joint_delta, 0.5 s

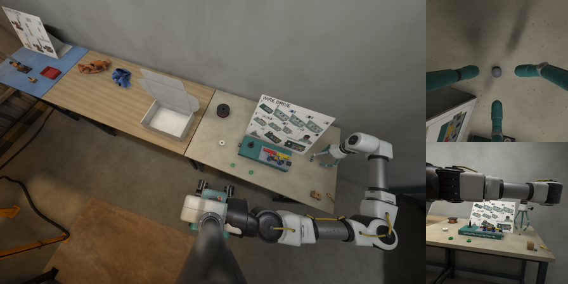R joints 100 87 -94 79 -91 92 13, 454 -603 63, 0 0 -100, -94 35 0, 53, tips 0 -33 199, 29 16 200, -28 16 200. Torso joints 306. Base. Camera 92 -1 955, 35 8 -93, 21 -98 -1

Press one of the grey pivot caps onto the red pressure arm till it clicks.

R497499499498500494499501t500500500i500500500m500500500 B500500500
